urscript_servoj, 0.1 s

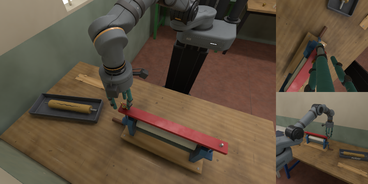R joints 32 -20 52 60 -24 81 -22, 658 -181 227, 0 0 -100, -22 -97 0, 55. Torso joints 825. Base. Camera 892 7 690, -54 -27 -80, -41 91 -2
servoj([0.5589, -0.3538, 0.9002, 1.0438, -0.4117, 1.4223, -0.3839])
rq_move(146)
set_torso([0.825])
set_base([0.000, 0.000, 0.0000])

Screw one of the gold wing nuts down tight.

servoj([0.4981, -0.2577, 1.0028, 0.8309, -0.4572, 1.5499, -0.5026])
rq_move(148)
set_base([0.000, 0.000, 0.0004])
